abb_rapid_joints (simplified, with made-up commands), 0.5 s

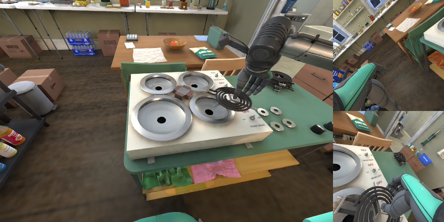R joints 119 74 -96 121 62 -103 99, 496 -350 929, -1 0 -100, 54 -84 0, 38, tips 14 21 124, 21 74 125, 4 74 125, -13 68 122, -28 70 109. L joints 89 82 -47 109 81 -84 25, 517 382 1023, 0 0 -100, -100 0 0, 96, tips 15 12 123, 21 -106 124, 4 -106 125, -13 -107 122, -28 -104 102. Torso joints 156. Base. Head -10 33. Camera 192 -13 1195, 67 -15 -73, -17 -98 4
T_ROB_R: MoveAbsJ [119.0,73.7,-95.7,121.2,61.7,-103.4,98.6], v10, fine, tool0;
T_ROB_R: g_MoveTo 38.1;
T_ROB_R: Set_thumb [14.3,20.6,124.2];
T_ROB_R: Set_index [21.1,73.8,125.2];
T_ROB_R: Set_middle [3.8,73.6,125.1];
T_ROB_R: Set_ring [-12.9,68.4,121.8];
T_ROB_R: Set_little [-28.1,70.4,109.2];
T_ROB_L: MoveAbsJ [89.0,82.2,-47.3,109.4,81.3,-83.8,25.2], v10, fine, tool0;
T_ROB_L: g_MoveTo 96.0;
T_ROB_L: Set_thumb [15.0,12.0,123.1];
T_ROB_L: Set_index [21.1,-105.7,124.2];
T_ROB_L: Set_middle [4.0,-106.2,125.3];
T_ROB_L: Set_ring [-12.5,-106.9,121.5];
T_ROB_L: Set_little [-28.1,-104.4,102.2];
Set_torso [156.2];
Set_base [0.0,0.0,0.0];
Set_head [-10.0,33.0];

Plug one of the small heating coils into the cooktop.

T_ROB_R: MoveAbsJ [119.0,74.1,-95.7,121.1,61.9,-103.1,98.3], v100, fine, tool0;
T_ROB_R: g_MoveTo 23.4;
T_ROB_R: Set_thumb [16.9,59.7,109.3];
T_ROB_R: Set_index [20.1,51.1,118.8];
T_ROB_R: Set_middle [4.7,60.7,121.6];
T_ROB_R: Set_ring [-12.3,63.5,120.6];
T_ROB_R: Set_little [-27.9,71.1,109.2];
T_ROB_L: MoveAbsJ [89.1,81.9,-47.2,109.6,81.0,-84.1,25.5], v100, fine, tool0;
Set_base [0.1,46.7,0.0];
